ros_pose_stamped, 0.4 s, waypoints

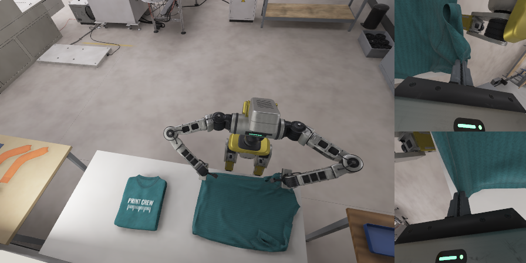R 239 -282 79, -34 0 -94, 94 1 -34, 3. L 211 215 157, -51 0 -86, -86 -1 51, 3. Base. Camera 816 -134 1391, -57 -17 -81, -21 98 -6
right_pose: {position: {x: 0.2390, y: -0.2819, z: 0.0794}, orientation: {x: -0.692, y: -0.700, z: 0.124, w: 0.124}}
right_gripper: {position: 0.0033}
left_pose: {position: {x: 0.2114, y: 0.2153, z: 0.1568}, orientation: {x: 0.685, y: -0.680, z: -0.186, w: 0.185}}
left_gripper: {position: 0.0025}
base: {forward: 0.0000, left: 0.0000, turn_left: 0.000}

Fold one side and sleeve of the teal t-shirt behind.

right_pose: {position: {x: 0.2478, y: -0.2819, z: 0.0793}, orientation: {x: -0.690, y: -0.699, z: 0.134, w: 0.132}}
right_gripper: {position: 0.0011}
left_pose: {position: {x: 0.2279, y: 0.2153, z: 0.1588}, orientation: {x: 0.684, y: -0.680, z: -0.186, w: 0.186}}
left_gripper: {position: 0.0000}
base: {forward: -0.0001, left: 0.0000, turn_left: 0.000}
